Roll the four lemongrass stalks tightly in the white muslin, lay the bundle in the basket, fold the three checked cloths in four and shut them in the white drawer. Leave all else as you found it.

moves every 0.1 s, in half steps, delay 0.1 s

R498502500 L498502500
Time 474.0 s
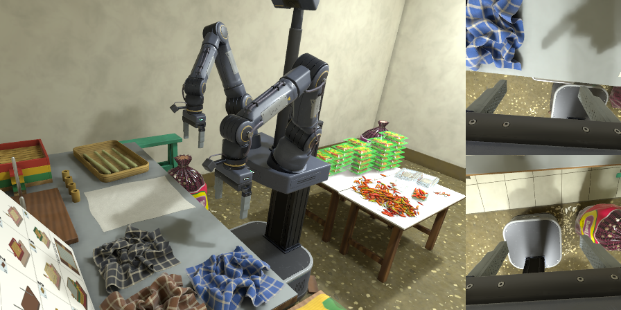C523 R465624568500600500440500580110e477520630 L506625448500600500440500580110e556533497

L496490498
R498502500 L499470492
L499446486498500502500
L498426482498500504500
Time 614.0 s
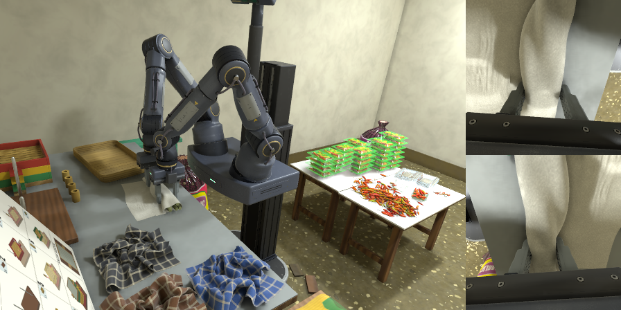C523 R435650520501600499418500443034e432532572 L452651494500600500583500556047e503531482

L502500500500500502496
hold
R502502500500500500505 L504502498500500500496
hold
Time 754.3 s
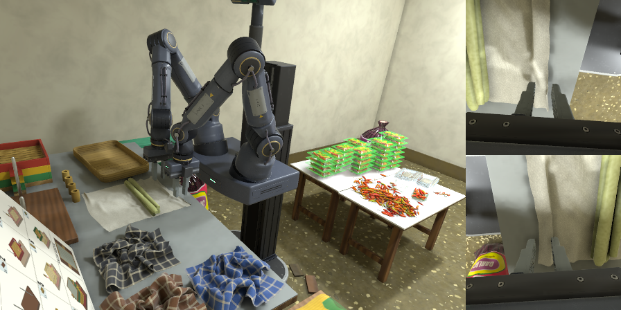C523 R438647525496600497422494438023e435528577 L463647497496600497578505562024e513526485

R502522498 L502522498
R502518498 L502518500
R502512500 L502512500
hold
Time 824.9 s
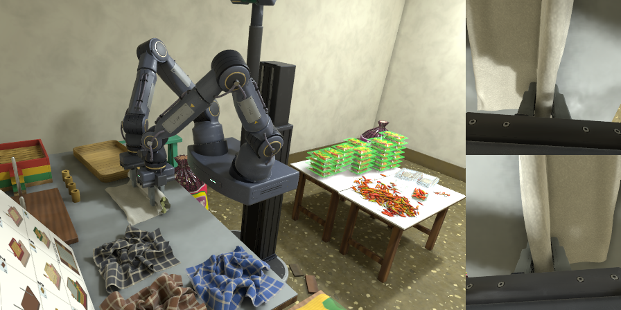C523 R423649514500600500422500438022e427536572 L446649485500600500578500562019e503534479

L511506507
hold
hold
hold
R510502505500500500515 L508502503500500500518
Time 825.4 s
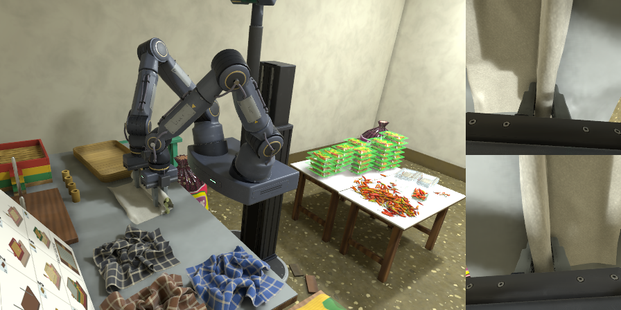C523 R424650515500600500422500438022e428536571 L448650486500600500578500562019e503534479

R513502507 L513502507
R511502507 L513502507
R508500505
L504502500
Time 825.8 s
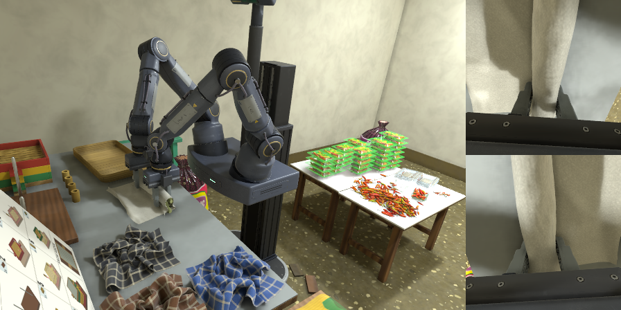C523 R426650516500600500422500438037e428535572 L449650487500600500578500562037e503533480

hold
R504502498
hold
hold
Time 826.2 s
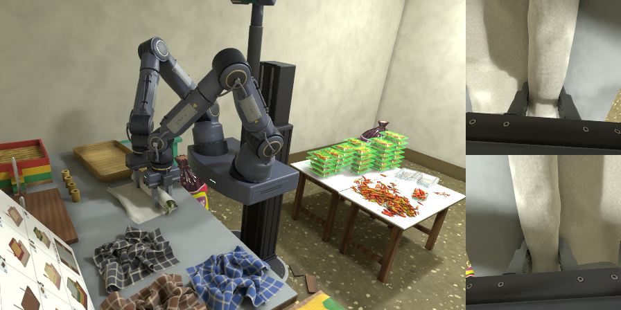C523 R426650516500600500422500438037e429535572 L449650487500600500578500562037e504533480

hold
R508500505500500500521 L508502505500500500521
R513500507 L513502507
R515500509 L515500509
R515502509 L515500509
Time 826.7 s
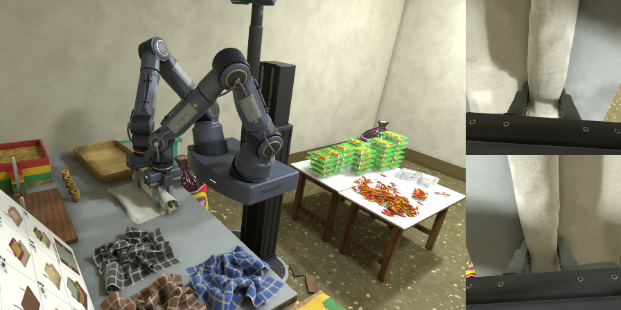C523 R426650517500600500422500438037e429535572 L450650488500600500578500562037e504533480

R515502509 L515502509
R515502509 L515502509
R515502509 L515502509
R515502509 L515502507
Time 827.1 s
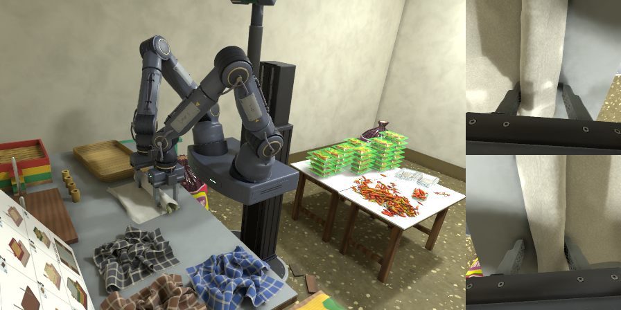C523 R429650519500600500422500438058e430534573 L453650490500600500578500562058e505531481

R513500507 L515502507
R513500507 L513502507
R512500505 L511500507
R510502505 L510500505
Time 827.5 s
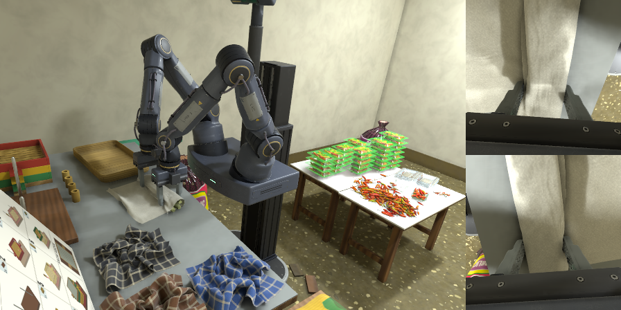C523 R432650521500600500422500438058e431532573 L455650492500600500578500562058e506530482

R510502505 L508502505
L506502503
L506502503
R504502500
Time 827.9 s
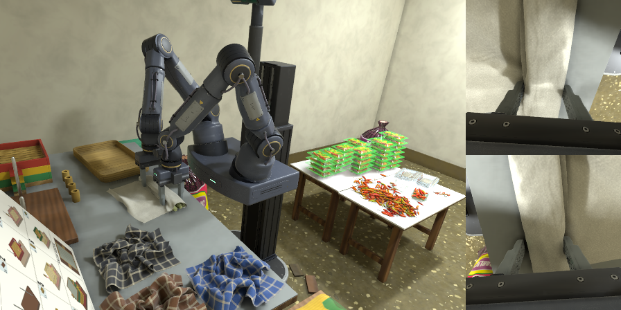C523 R433650522500600500422500438058e432532574 L456650493500600500578500562058e506530482

hold
hold
hold
hold
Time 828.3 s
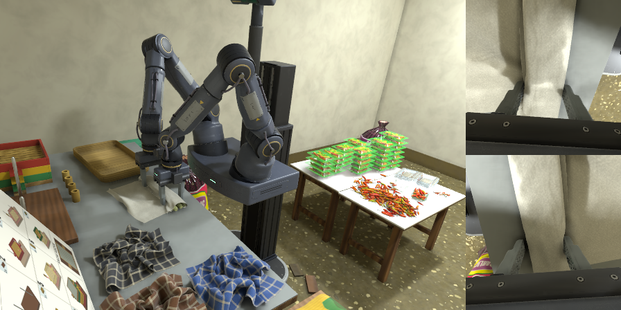C523 R433650522500600500422500438058e432532574 L457650493500600500578500562058e506530482

hold
R500486498500500502506 L500486498500500502506
R498472496 L498472496
R498460496 L496460496
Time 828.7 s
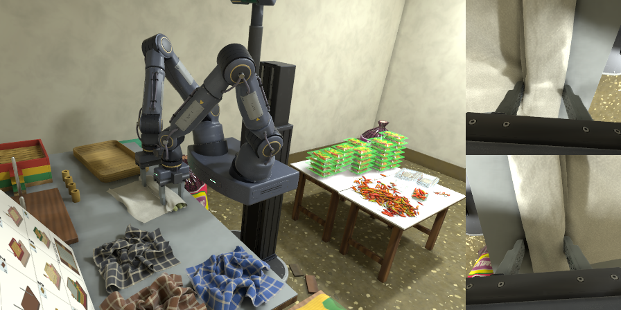C523 R433650522500600500422500438058e432532574 L456649493500600500578500562058e507530482

R496458496 L497458494
R491458491 L491460491
R485466485500500498500 L485468487502500498500
R476478480502500498500 L474478480
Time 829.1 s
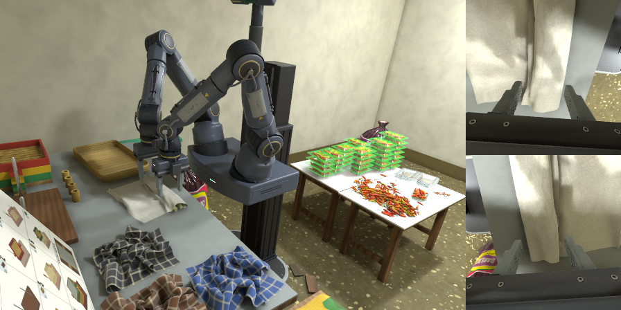C523 R431641521500600500422499438064e433529579 L455641491500600500578500562064e513527483

R466490475502500498500 L468488473502500498500
R463496468502500498500 L465496469
R461498468502500498500 L461498468502500498500
R461500468502500498500 L461502468
